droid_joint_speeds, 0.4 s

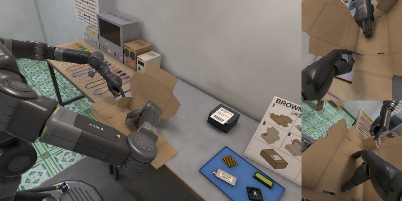R joints 52 41 -75 82 97 -49 -59, 450 -129 814, 2 3 -100, 12 99 4, 96, tips 15 -13 123, 24 106 124, 6 108 125, -10 40 66, -22 39 60. L joints 56 35 -72 88 66 -54 -6, 495 103 868, -3 6 -100, -58 82 7, 0, tips 33 -78 94, 28 -109 122, 5 -40 64, -10 -38 59, -22 -37 54. Torso joints 365. Base. Camera -13 -678 1555, 57 55 -61, 72 -69 6

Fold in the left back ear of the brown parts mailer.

[0.00, 0.00, 0.00, 0.00, 0.00, 0.00, 0.00, 0.06, 0.000, 0.003, 0.000, 0.000, 0.000, 0.000, 0.001, -0.006, 0.000, 0.000, 0.000, 0.000, 0.000, 0.000, 0.000, 0.01, -0.40, -0.05, -0.33, -0.15, 0.02, 0.09, 1.00, 0.000, 0.000, 0.000, 0.003, 0.001, 0.002, 0.000, 0.000, 0.000, 0.000, 0.000, 0.000, 0.000, 0.000, 0.000, 0.000, 0.000, 0.000, 0.000]
